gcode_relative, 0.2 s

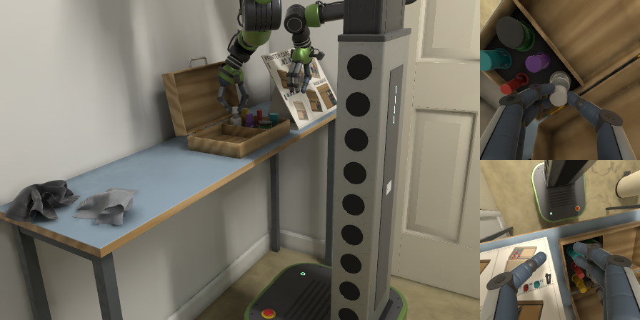R 203 -207 157, 2 21 -98, 9 97 21, 41, tips 0 -29 145, 12 28 146, -12 29 147. L 394 -78 98, -4 -4 -100, 71 70 -6, 14, tips 0 16 144, 12 -16 146, -12 -15 146. Base. Camera -477 1200 443, 53 -78 -33, -84 -54 -4

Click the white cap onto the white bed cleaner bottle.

T1 G91 G1 X0.0 Y0.0 Z0.0 A0.0 B0.0 C0.0 S41.4
T2 G91 G1 X-0.1 Y0.8 Z-5.8 A0.0 B0.0 C0.0 S0.5
